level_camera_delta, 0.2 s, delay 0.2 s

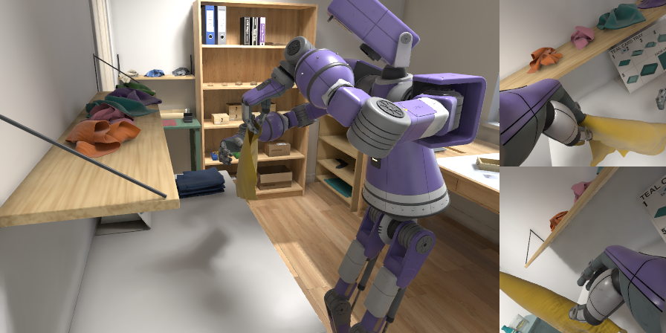R -36 363 1139, 33 17 -93, -94 0 -33, 37, tips 15 21 125, 21 71 126, 2 73 126, -14 74 123. L 18 222 944, -3 99 16, 99 1 17, 0, tips 15 -38 125, 21 -51 126, 5 -44 123, -13 -47 121. Base. Camera 1460, 1 33 94, 100 -2 0

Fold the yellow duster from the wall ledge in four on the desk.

R500500500500500500509t500496500i500506499m502504499r501503499 L500500500t504463480i497522489m500507496r500499500
